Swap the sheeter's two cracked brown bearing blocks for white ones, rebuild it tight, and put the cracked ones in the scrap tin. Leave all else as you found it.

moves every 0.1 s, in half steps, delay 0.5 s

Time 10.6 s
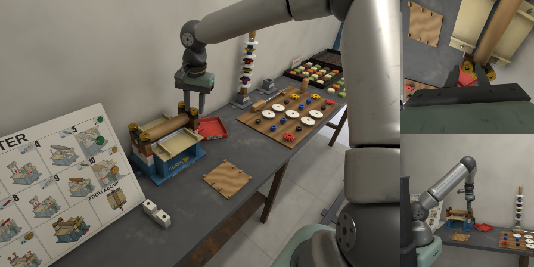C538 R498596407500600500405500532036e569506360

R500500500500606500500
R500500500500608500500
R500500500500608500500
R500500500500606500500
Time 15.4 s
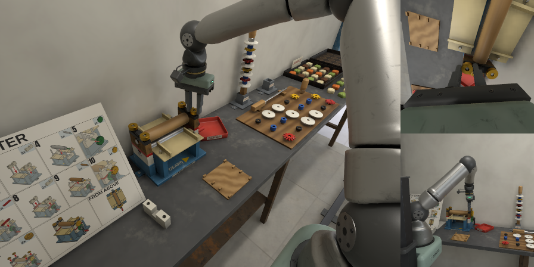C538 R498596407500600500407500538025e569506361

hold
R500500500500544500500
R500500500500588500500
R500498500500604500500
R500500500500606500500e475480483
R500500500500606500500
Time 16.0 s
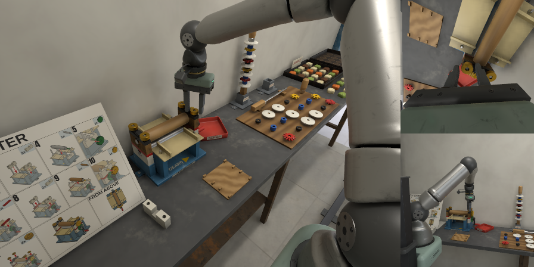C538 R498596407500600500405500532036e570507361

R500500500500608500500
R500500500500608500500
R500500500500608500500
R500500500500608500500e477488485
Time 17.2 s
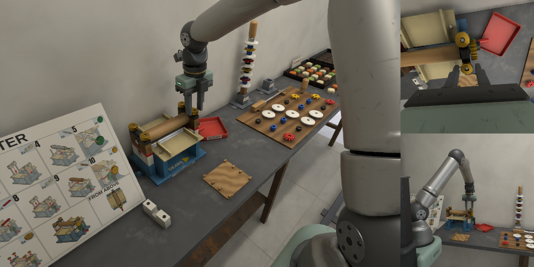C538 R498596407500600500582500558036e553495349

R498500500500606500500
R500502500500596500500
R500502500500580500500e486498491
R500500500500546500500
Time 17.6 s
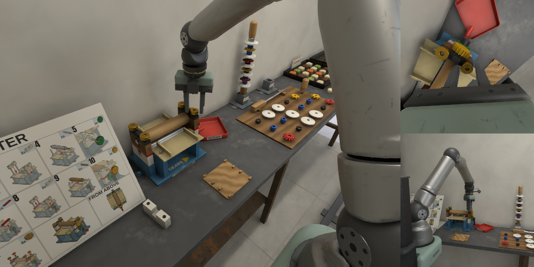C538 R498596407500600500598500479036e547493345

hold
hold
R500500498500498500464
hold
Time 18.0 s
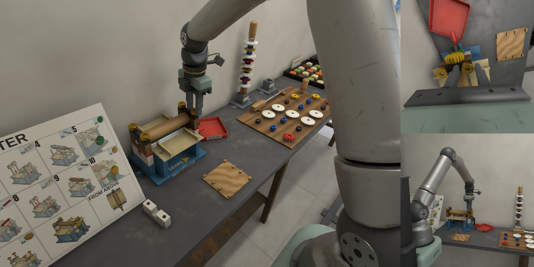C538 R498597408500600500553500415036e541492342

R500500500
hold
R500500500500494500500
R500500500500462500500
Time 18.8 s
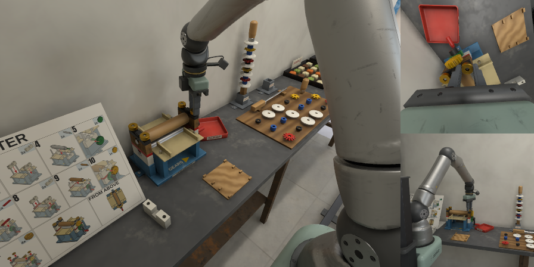C538 R498597407500600500535500406025e541492342

R500500500500392500500
R500500500500392500500
R500500500500392500500
R500500500500392500500e531510518
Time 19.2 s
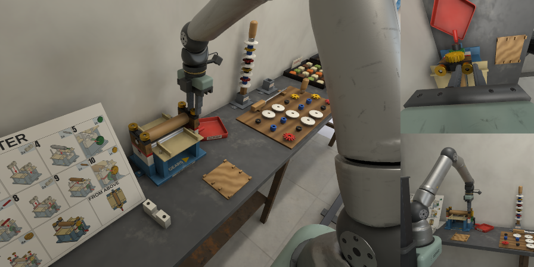C538 R498597407500600500575500434025e543493343

R500500500500394500500
R500500500500394500500
R500500500500392500500
R502500500500392500500e531516520
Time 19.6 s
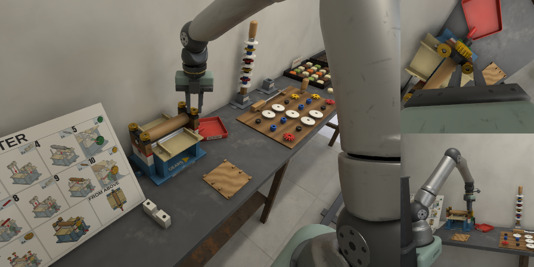C538 R498597407500600500599500512025e549494347

R502500500500392500500
R502500500500392500500
R500500500500394500500
R500500500500394500500e531524522
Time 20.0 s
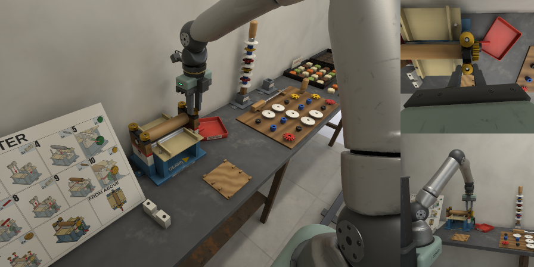C538 R498596407500600500559500581025e555496351

R500500500500396500500
R502500500500410500500
R500500500500428500500
R500500500500452500500
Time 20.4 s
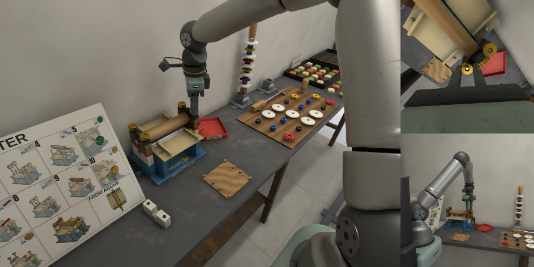C538 R498596407500600500479500598025e562500355

R500500500500472500511
R500500500500486500500
hold
R500500500
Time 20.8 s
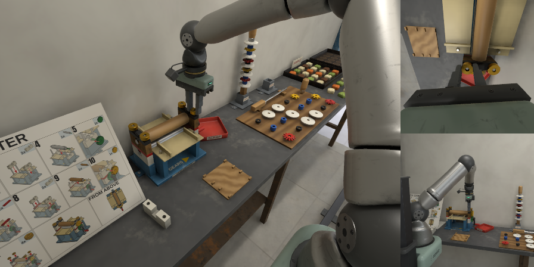C538 R498596407500600500417500555025e568505359

hold
hold
R500500500500544500500e492494496
R500500500500588500500
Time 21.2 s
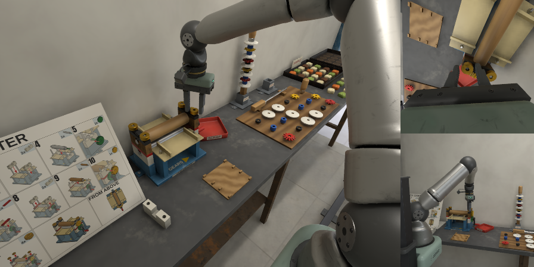C538 R498596407500600500405500532036e569506361

R500500500500604500500
R500500500500606500500
R500498500500606500500
R498498500500608500500e475482485
R500500500500608500500
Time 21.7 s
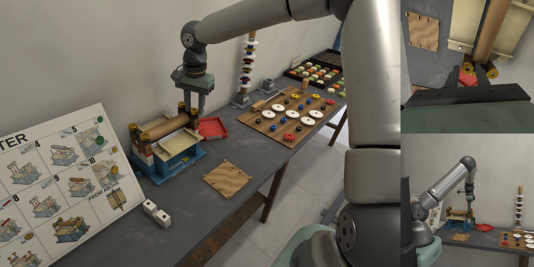C538 R498596407500600500415500553036e569506360

R502500500500606500500
R500500498500606500500
R498500500500606500500
R500500500500608500500
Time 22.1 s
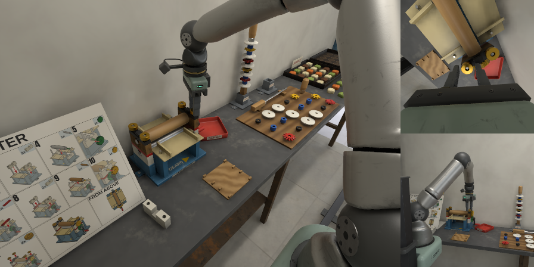C538 R498596407500600500481500598036e562500355

R500500500500608500500e477492485
R500500500500606500500
R502500502500608500500
R500500500500608500500
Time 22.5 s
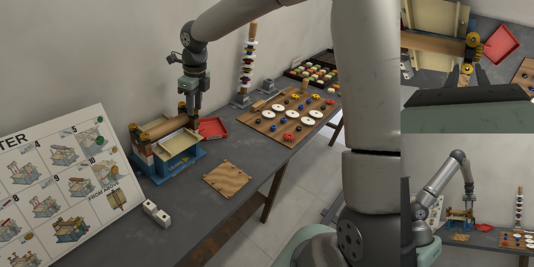C538 R498596407500600500560500580036e556496351

R500500500500606500500
R500498500500606500500e479494487
R500500500500606500500
R500502500500596500500
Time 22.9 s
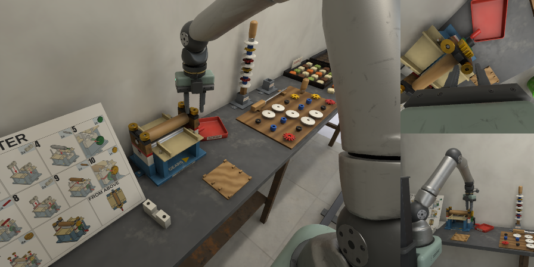C538 R498596407500600500600500499036e548494346

R498500500500578500500
R500500500500546500500
R502500500
R502500500500502500500
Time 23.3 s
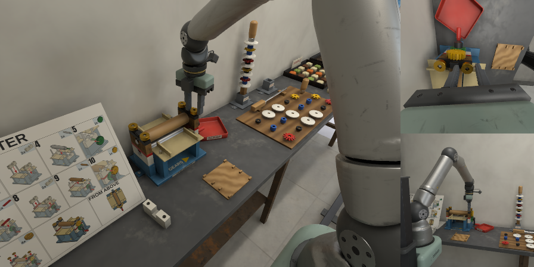C538 R498596407500600500574500433036e544493344

R500500500500500500464
hold
hold
hold
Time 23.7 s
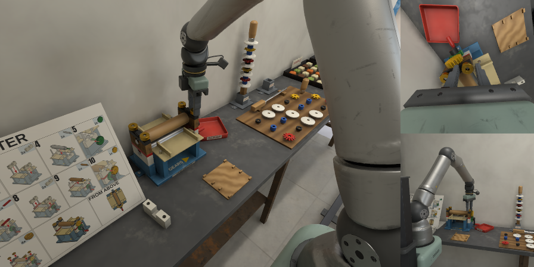C538 R498596408500600500535500406036e540492341

R498500500500492500500
R498500500500460500500
R500500500500424500500e521502511
R500500500500404500500
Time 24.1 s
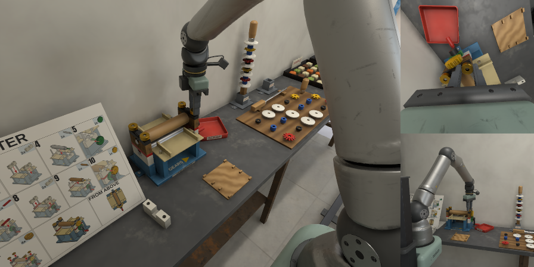C538 R498596407500600500534500406025e540492341

R500500500500396500500
R500500498500392500500
R500500498500392500500e531506518
R500500498500392500500
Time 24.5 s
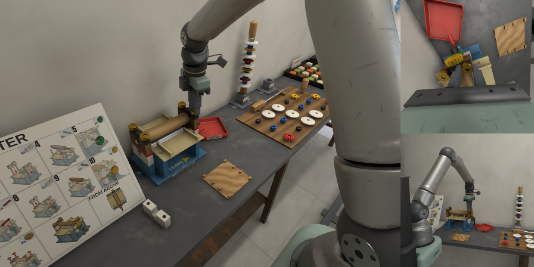C538 R498596407500600500554500416025e541492342

R500500498500392500500
R500500498500392500500
R500500498498392500500
R502500498498392500500e533514520
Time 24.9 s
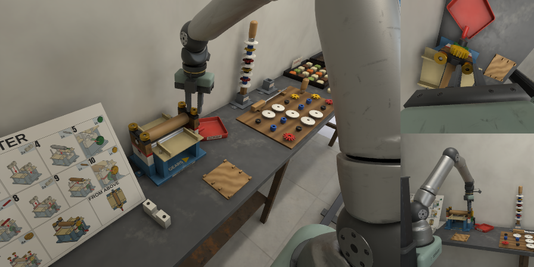C538 R498596408500600500598500480025e546493345

R502500498498394500500
R502500498498394500500
R502500500500392500500
R502500500500392500500e533522522
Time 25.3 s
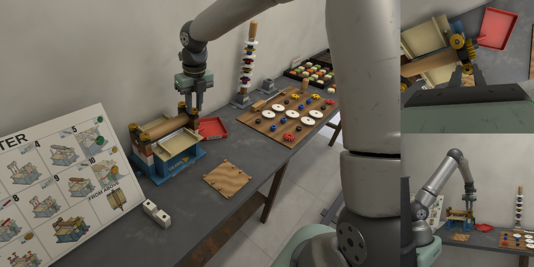C538 R498596408500600500580500559025e552495349

R502500500500392500500
R502500500500392500500
R502500500500396500500
R502500500500410500500
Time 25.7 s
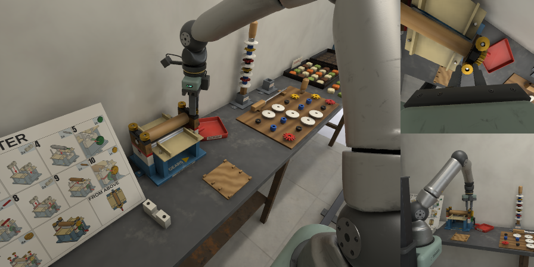C538 R498596407500600500510500599025e558498353

R502500502500428498500e519520517
R502500502500452500500
R502500502500472500511
hold
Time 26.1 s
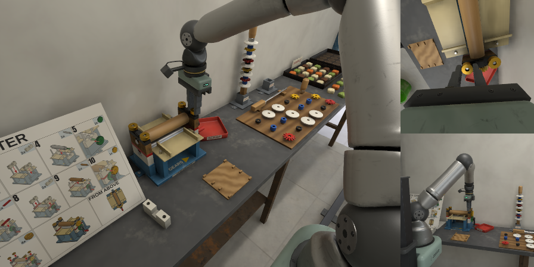C538 R498596407500600500433500575025e565502357

R500500500500496500500
hold
hold
hold
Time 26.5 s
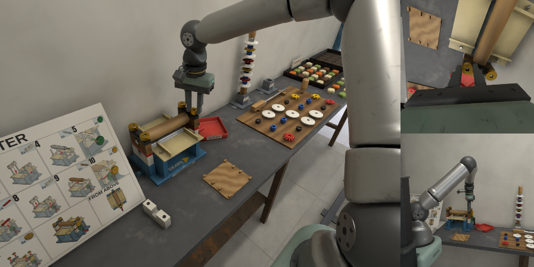C538 R498596407500600500406500535028e569506361

hold
hold
R498500500
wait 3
R500500498500544500500
R500500498500590500500
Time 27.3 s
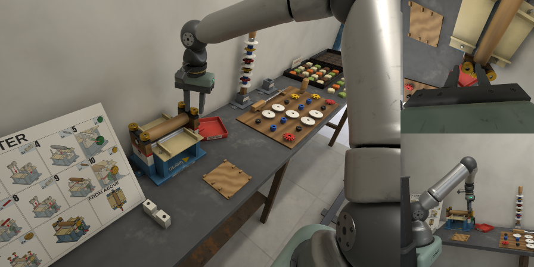C538 R498596407500600500405500532036e570506361

R498500500500604500500
R500500502500606500500e475482485
R500500500500606500500
R500500500500606500500
R500500500500608500500
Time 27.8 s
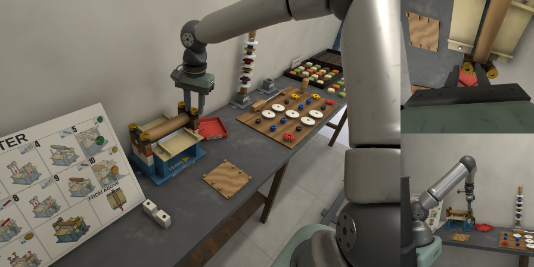C538 R498596407500600500421500562036e567504359

R500498500500608500500
R500500498500608500500e475486485
R500500500500608500500
R502500500500606500500
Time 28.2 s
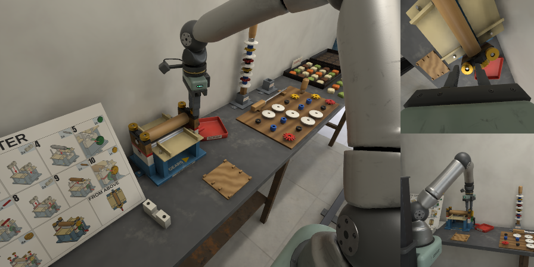C538 R498596407500600500481500598036e563500356

R500500500500606500500
R500500500500608500500
R500500500500608500500e477494487
R500500500500606500500
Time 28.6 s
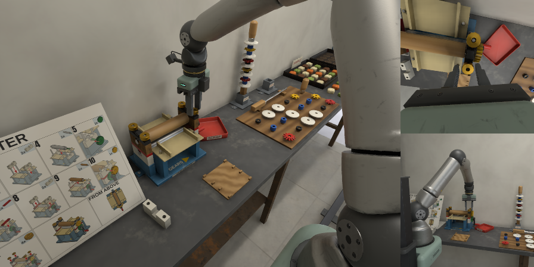C538 R498596407500600500568500573036e555496350

R500500502500606500500
R498500500500608500500
R500500500500606500500
R502500500500596500500
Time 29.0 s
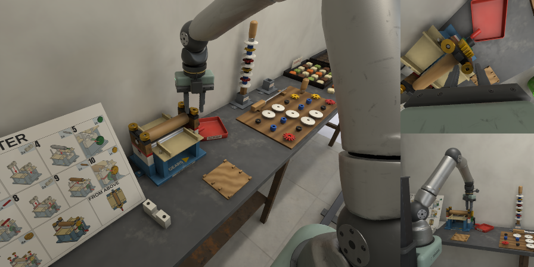C538 R498596407500600500600500509036e550494347

R500500498500578500500e486498491
R500500498500546500500
hold
hold
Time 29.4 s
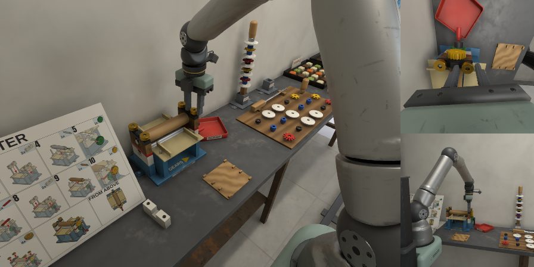C538 R498596407500600500574500433036e544493344

R498500500500500500464
hold
hold
hold
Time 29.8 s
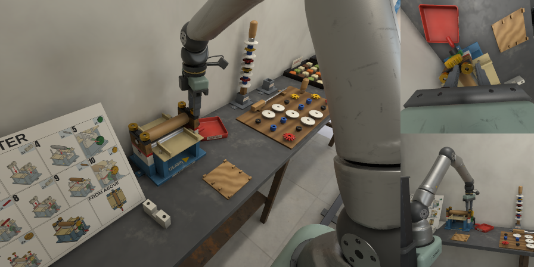C538 R498596407500600500534500406036e540492342

R500500500500492500500
R500500500500460500500
R500500500500424500500
R500500500500404500500
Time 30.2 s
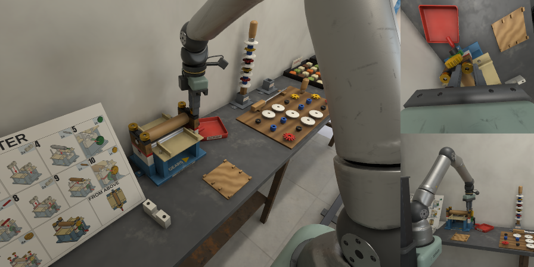C538 R498596407500600500534500406025e540492341

R500500500500396500500
R500500500500392500500e529506518
R500500500500392500500
R500500500500394500500
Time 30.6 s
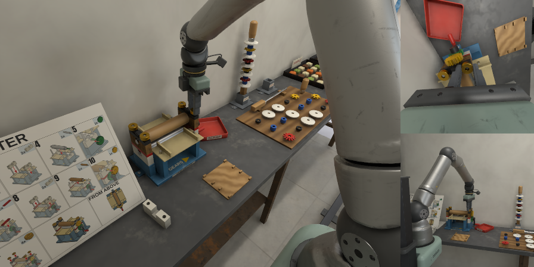C538 R498596407500600500554500416025e541492342

R500500500500394500500
R500500500500392500500e531512520
R498500500500392500500
R498500500500392500500
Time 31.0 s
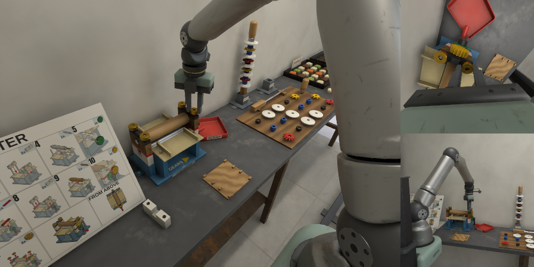C538 R498596407500600500598500481025e546493345

R498500500500392500500
R498500500500392500500
R498500500500392500500e531518522
R498500500500392500500
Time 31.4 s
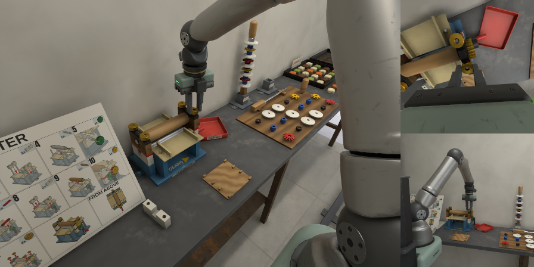C538 R498596407500600500574500567025e554496350

R498500500500392500500
R498500498500392500500
R498500498498396500500e529526522
R498500500498410500500
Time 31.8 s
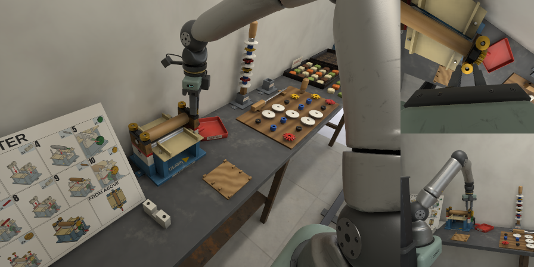C538 R498596407500600500510500599025e558498353

R498502498498428502500
R498500498500452502500
R498500498500472500511
R498500498500488500500
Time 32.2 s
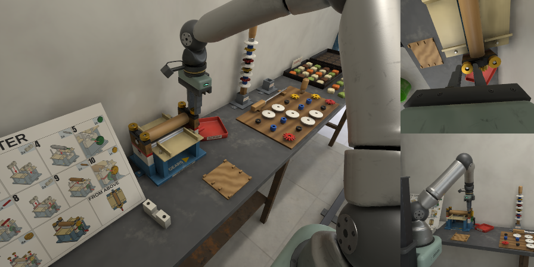C538 R498596407501600501433500575025e565502357

hold
hold
hold
hold
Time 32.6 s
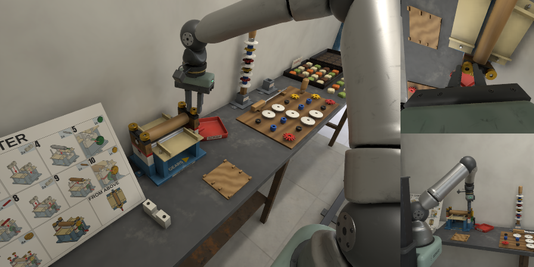C538 R498596407500600500406500535025e569506360

R502502500500542500500
R502502500500584500500e483482487
R500500500500598500500
R500500502500602500500
R500498500500604500500
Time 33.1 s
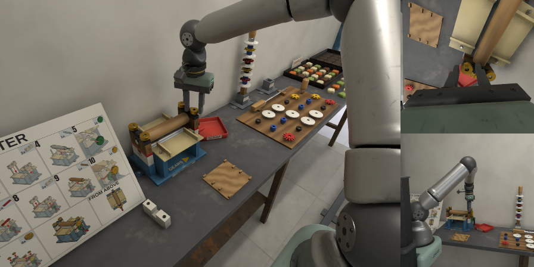C538 R498596407500600500405500532036e569506361

R500500500500602500500e475484483
R502500500500592500500
R500500500500576500500
R500504498500544500500
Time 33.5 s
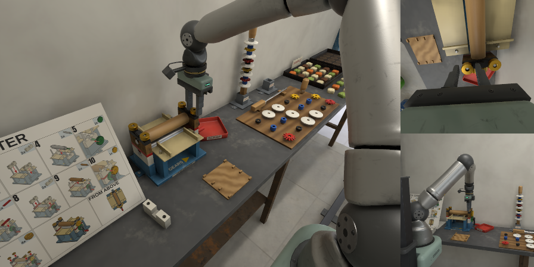C538 R498596407500600500441500581036e566503358

R500510500500516500500
hold
hold
R500500500500498500464
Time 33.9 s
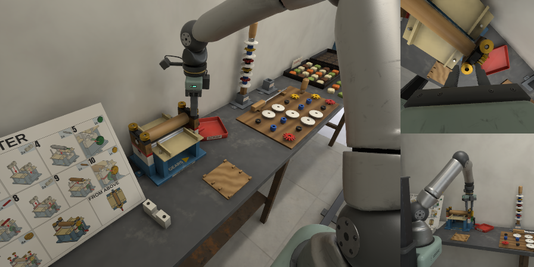C538 R498596407500600500517500598036e559498353

hold
hold
hold
R500498500
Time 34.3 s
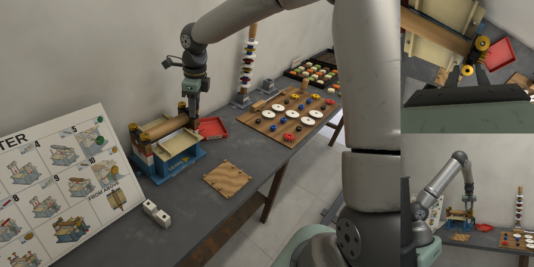C538 R498598407500600500524500597036e558498353

R500494500
R500488500
hold
hold
R500500500
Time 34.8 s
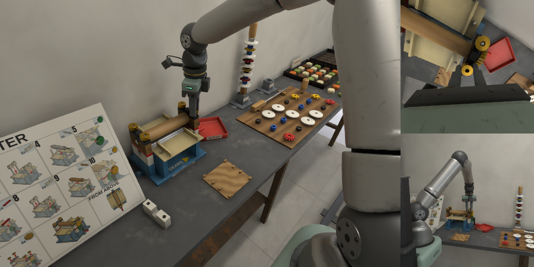C538 R498598407500600500524500597025e558498353

hold
hold
R500496500
R500490500
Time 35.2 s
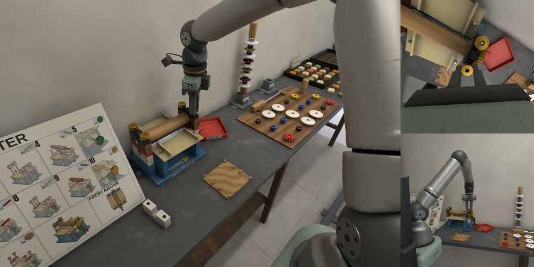C538 R498596407500600500524500597025e558498352

R500482500
R504478500500502500500
R524480503500510500500
R548488509500518500500
R573506512498526500500
R589524515498532500500e540494494
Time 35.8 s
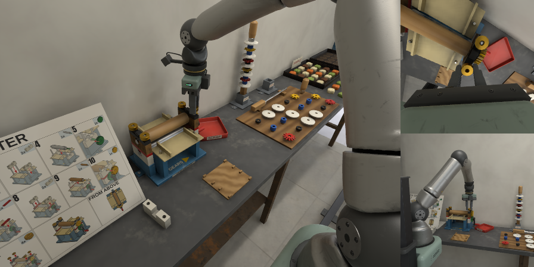C538 R498595407500600500524500597025e558497352

R597542515500534500500e542500498
R597556515500534500500e536506504
R587570513500534500500e529514514
R575584512500534500500
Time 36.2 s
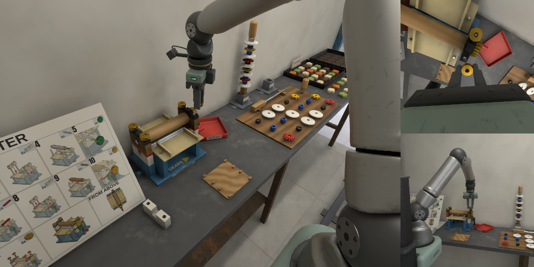C538 R504591408500600500531500595025e561495349

R554594509500528500500
R532596506502520498500
R514588501502512498500
R504576500
